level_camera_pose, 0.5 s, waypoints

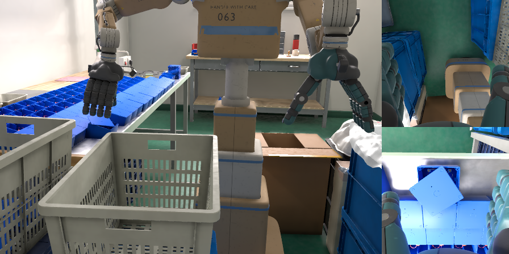R -338 312 1447, -11 99 1, -13 0 -99, 156, tips 0 -96 181, 43 93 184, 14 93 184, -14 93 184, -43 93 184. L 359 228 938, 0 100 0, -99 0 13, 156, tips 0 97 180, 43 -93 183, 14 -93 183, -14 -93 183, -43 -93 183. Camera 1204, 0 27 96, 100 -1 0
R415578612489599501487500401156t500500500i500500500m500500500r500500500l500500500 L590557485500600500401500513156t500500500i500500500m500500500r500500500l500500500

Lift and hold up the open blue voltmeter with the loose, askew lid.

R416581613489599501487500401154t500504500i500495500m500495500r500495500l500495500
